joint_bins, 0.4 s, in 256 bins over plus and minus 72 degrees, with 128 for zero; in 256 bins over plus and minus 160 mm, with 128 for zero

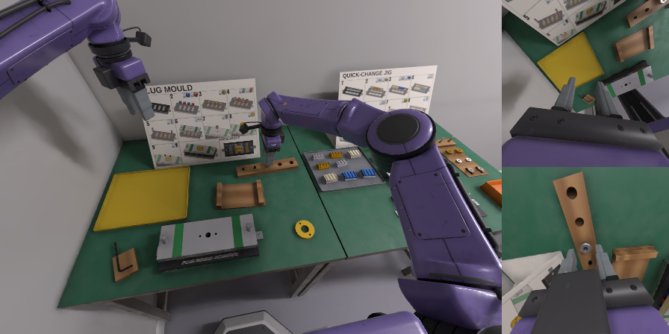R joints 108 17 51 60 99 84 -82, 634 -164 64, 0 0 -100, -100 1 0, 38. L joints 125 21 66 55 -13 -125 -146, 599 180 321, 0 0 -100, -65 -76 0, 38. Torso joints 682. Base. Camera 128 -13 597, 66 -11 -74, -17 -99 0

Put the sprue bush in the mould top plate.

124 128 128 127 127 124 130 103 128 128 128 128 128 128 128 102 128 128 128 128
